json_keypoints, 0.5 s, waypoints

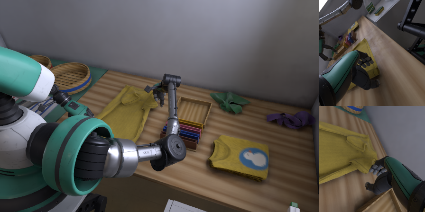R 623 -181 902, 3 2 -100, 72 69 4, 34, tips 15 22 124, 21 71 126, 4 71 125, -12 72 122, -27 74 109. L 373 107 866, -1 -12 -99, 7 99 -12, 56, tips 15 -11 125, 21 -82 125, 4 -82 125, -13 -83 122, -27 -85 109. Base. Camera -257 -536 1680, 71 29 -65, 35 -94 -3
{"right": {"points": [619.7, -184.2, 1021.5, 603.6, -199.9, 900.7, 642.3, -162.7, 902.6], "thumb": [15.0, 22.4, 123.9], "index": [21.1, 71.1, 125.8], "middle": [4.1, 71.3, 124.9], "ring": [-12.4, 71.8, 121.7], "little": [-27.2, 74.2, 109.1]}, "left": {"points": [373.8, 121.1, 985.4, 375.3, 144.7, 861.9, 370.2, 69.9, 870.6], "thumb": [15.2, -11.5, 124.6], "index": [20.6, -81.8, 125.2], "middle": [4.1, -82.1, 125.1], "ring": [-12.5, -82.8, 121.8], "little": [-27.5, -85.2, 109.2]}, "base": [0.0, 0.0, 0.000]}

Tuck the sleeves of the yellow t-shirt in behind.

{"right": {"points": [619.8, -184.2, 1021.5, 603.5, -200.0, 900.6, 642.5, -162.6, 902.5], "thumb": [15.1, 22.2, 124.0], "middle": [4.1, 70.5, 124.3], "ring": [-12.4, 72.4, 121.7], "little": [-27.2, 74.3, 109.0]}, "left": {"points": [373.7, 120.4, 975.8, 375.4, 144.2, 852.2, 370.3, 69.0, 860.9], "index": [20.6, -82.0, 125.2], "middle": [4.1, -82.2, 125.1], "ring": [-12.5, -83.0, 121.8]}}
